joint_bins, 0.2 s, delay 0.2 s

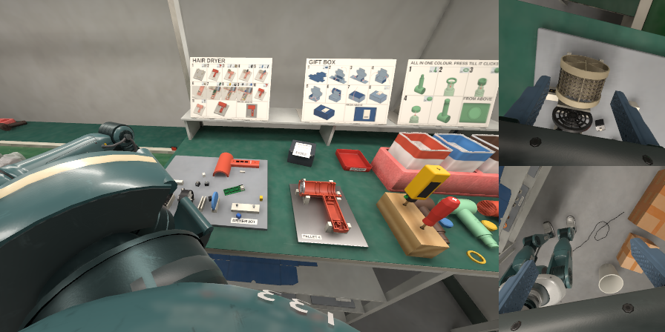R joints 5 119 30 122 -47 100 -138, 281 -308 374, 0 0 -100, 0 -100 0, 110. L joints 103 137 -103 109 -100 90 -75, 102 609 91, -1 0 -100, 75 66 -1, 73. Torso joints 502. Base. Head 47 39. Camera 88 63 521, 53 57 -63, 73 -68 0

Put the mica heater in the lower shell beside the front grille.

128 128 128 128 128 128 128 255 129 128 118 126 125 119 128 169 128 128 128 128 128 128
